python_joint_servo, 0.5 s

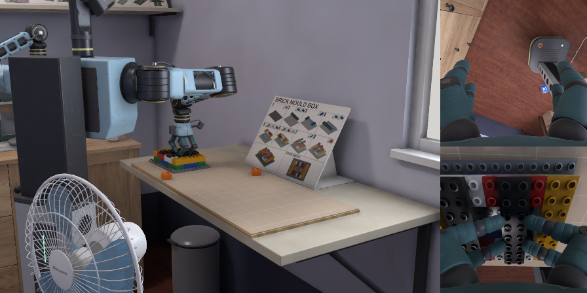R joints 88 24 -105 86 -90 74 4, 490 -76 52, 0 0 -100, -53 -85 0, 20, tips 19 -17 108, 19 19 107, -19 19 107, -19 -18 108. L joints 96 104 -65 125 -72 115 -65, 284 421 298, 0 0 -100, 0 -100 0, 112, tips 19 66 131, 19 -66 131, -19 -66 131, -19 66 131. Torso joints 734. Base. Camera -1150 -1039 510, 88 43 -22, 44 -90 -1
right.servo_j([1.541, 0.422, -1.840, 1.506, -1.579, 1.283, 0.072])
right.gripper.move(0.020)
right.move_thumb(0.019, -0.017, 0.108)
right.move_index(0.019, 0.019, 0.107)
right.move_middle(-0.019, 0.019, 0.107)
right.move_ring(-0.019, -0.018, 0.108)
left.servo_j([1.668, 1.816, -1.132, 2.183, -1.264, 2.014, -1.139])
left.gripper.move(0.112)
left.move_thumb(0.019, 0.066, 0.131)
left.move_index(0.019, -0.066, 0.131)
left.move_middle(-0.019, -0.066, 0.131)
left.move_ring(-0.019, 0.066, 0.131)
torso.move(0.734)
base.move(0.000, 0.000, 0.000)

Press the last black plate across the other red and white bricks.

right.servo_j([1.547, 0.431, -1.839, 1.526, -1.578, 1.290, 0.079])
right.gripper.move(0.034)
right.move_thumb(0.019, -0.028, 0.111)
right.move_index(0.019, 0.027, 0.112)
right.move_middle(-0.019, 0.028, 0.112)
right.move_ring(-0.019, -0.027, 0.111)
left.servo_j([1.671, 1.818, -1.127, 2.185, -1.260, 2.019, -1.137])
